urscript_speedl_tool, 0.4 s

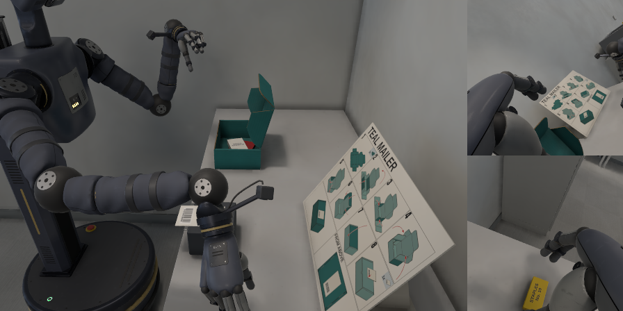R 21 542 390, 34 94 -3, -9 0 -100, 73, tips 15 3 125, 24 91 126, 7 91 125, -10 40 66, -22 39 59. L -136 301 1156, 35 71 -61, -35 71 62, 96, tips 15 10 123, 23 -104 125, 6 -104 126, -10 -40 66, -21 -40 59. Base. Camera 1380, -1 51 86, 100 1 0

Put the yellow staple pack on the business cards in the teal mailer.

speedl(in_tool([-0.058, 0.012, 0.119, 0.01, 0.00, -0.04]), a=5) # right
rq_move(66) # right
set_thumb([0.000, -0.002, 0.000]) # right
set_index([0.000, -0.004, 0.000]) # right
set_middle([0.000, 0.000, 0.000]) # right
set_ring([0.000, 0.000, 0.000]) # right
set_little([0.000, 0.000, 0.000]) # right
speedl(in_tool([0.000, 0.000, 0.000, 0.00, 0.00, 0.00]), a=5) # left
rq_move(0) # left
set_thumb([0.000, 0.000, 0.000]) # left
set_index([0.000, 0.000, 0.000]) # left
set_middle([0.000, 0.000, 0.000]) # left
set_ring([0.000, 0.000, 0.000]) # left
set_little([0.000, 0.000, 0.000]) # left
set_base([0.000, 0.000, 0.000])
